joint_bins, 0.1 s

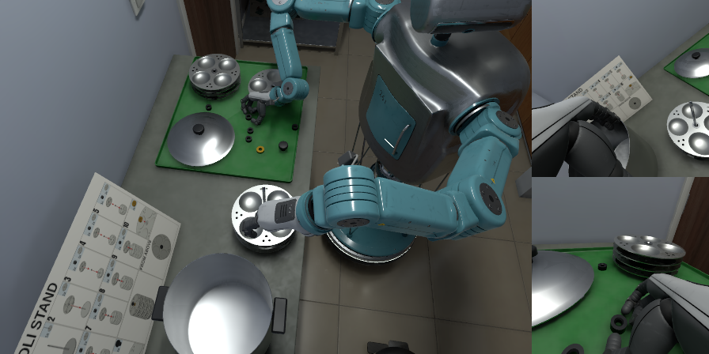R joints 95 47 -122 123 -152 92 -2, 496 -274 2, 53 14 -84, 27 -96 0, 19, tips 17 23 107, 17 70 107, 7 44 74. L joints 120 37 -74 50 96 -93 -7, 604 301 368, -14 -3 -99, -88 45 11, 96, tips 15 12 123, 21 -106 124, 4 -106 125. Torso joints 283. Base. Camera 717 536 989, -17 -49 -86, -93 36 -2

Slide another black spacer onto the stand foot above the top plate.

128 128 128 128 128 128 128 42 128 130 128 128 126 128 128 128 128 128 128 128 128 128 128 128 255 128 128 128 128 128 128 128 128 128 128 128 128 128
